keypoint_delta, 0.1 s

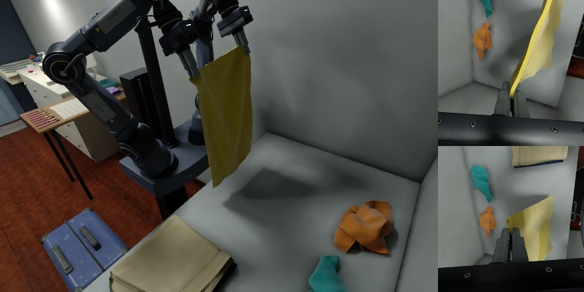R -85 210 644, 34 90 -29, -69 44 58, 3. L 72 209 830, 34 90 -29, -68 44 58, 3. Base. Camera 1600, -4 58 81, 100 8 0

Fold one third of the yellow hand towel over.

R475499504497503504490505510 L478499507494502503489507508 B500500500
